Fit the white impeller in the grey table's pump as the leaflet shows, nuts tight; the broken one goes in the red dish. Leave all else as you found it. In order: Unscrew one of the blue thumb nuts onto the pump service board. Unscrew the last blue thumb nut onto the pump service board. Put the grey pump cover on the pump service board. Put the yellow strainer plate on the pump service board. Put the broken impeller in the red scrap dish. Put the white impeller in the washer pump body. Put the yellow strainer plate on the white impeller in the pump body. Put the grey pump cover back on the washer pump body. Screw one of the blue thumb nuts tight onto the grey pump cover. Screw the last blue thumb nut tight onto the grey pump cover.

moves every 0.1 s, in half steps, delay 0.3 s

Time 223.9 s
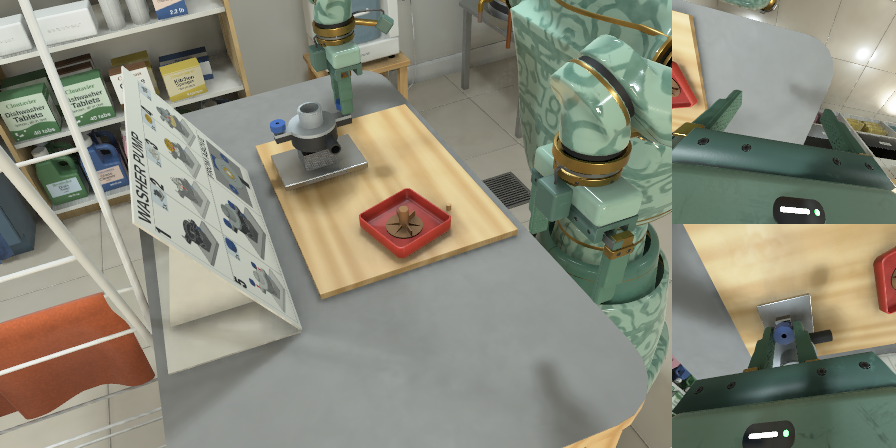C541 R484634484500600500533500406027e500571554 L548623369500600499532500405110e614585345

R500502502500586500500
R500502502500602500500
R500502502500608500500
R500502502500610500500
R500502502500610500500
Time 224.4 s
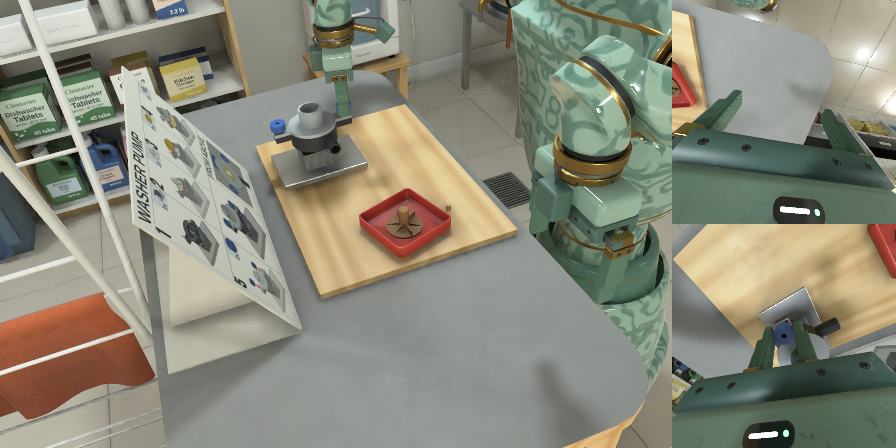C541 R484635484500600500485500401027e500572555 L548623369500600499532500405110e614585345

R500502502502610500500
R500502502502610500500
R500502502500610500500e498504498
R500502502502610500500
R500502502502610500500
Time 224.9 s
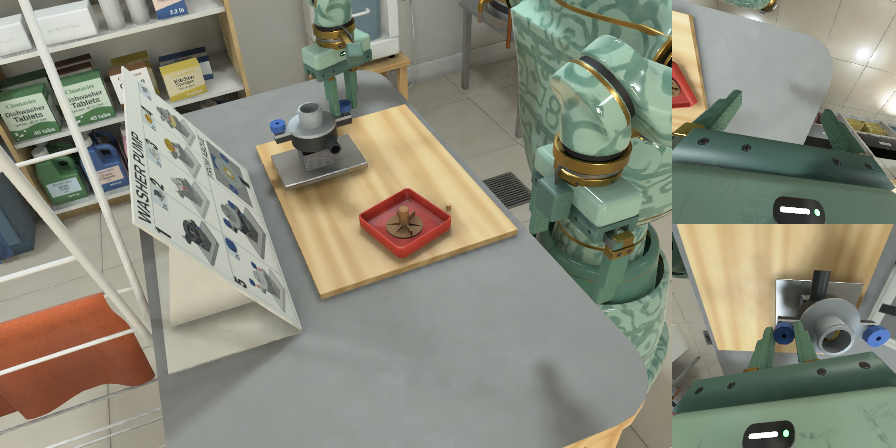C541 R484635484500600500408500460027e499575555 L548623369500600499532500405110e614585345

R500502502500610500500
R500502502500610500500
R500502502502610500500
R500502502502610500500
R500502502500610500500
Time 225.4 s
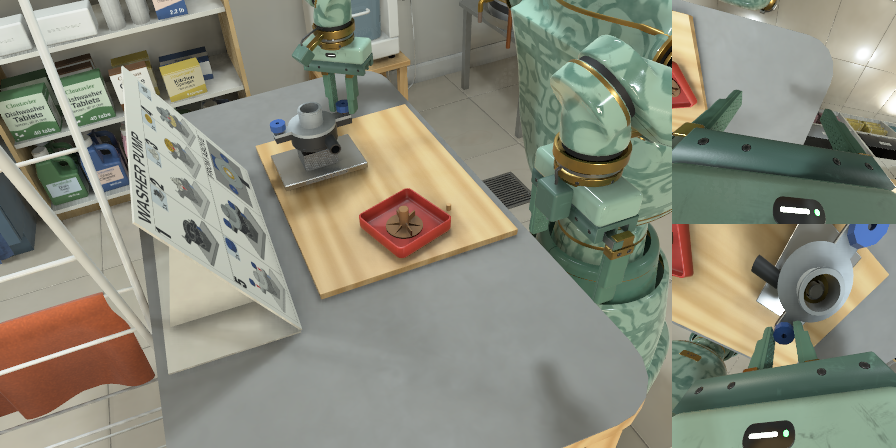C541 R484635484500600500418500557027e498576555 L548623369500600499532500405110e614585345

R500502502500610500500
R500502502502608498500
R500502502502608498500
R500502502500610500500
R500502502502610500500e498508502
